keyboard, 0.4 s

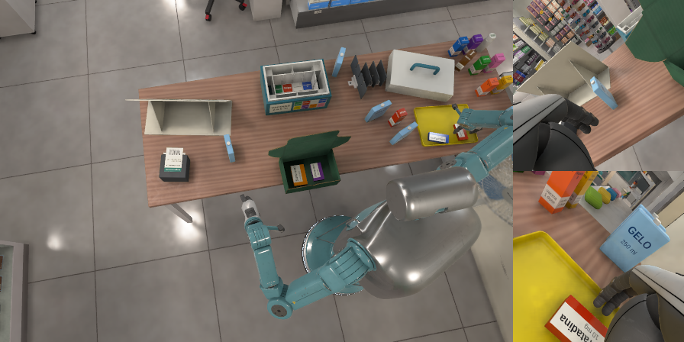R 1003 1472 659, 0 100 0, 99 0 14, 61, tips 15 9 124, 21 85 125, 4 85 125. L -18 1297 233, -2 100 8, 37 8 -92, 96, tips 15 12 123, 21 -106 124, 4 -106 125. Base. Camera 2278, 0 96 30, 100 0 0

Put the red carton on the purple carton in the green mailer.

R> f5 x1
